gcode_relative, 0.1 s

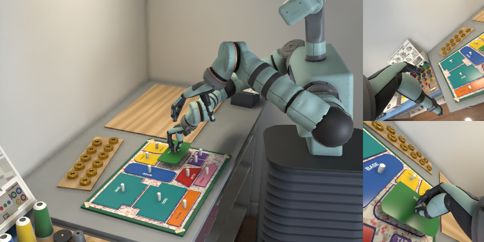R 519 0 55, 0 0 -100, 88 -48 0, 5, tips 13 30 105, 20 48 106, 5 48 105. L 418 376 372, 0 0 -100, -100 0 0, 81, tips 13 10 103, 18 -89 104, 3 -90 105. Base. Camera 327 1431 885, 10 -89 -44, -99 -12 0

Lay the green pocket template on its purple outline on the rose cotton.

T1 G91 G1 X0.0 Y0.4 Z-5.5 A0.0 B0.0 C0.0 S0.0
T2 G91 G1 X0.1 Y-0.4 Z0.1
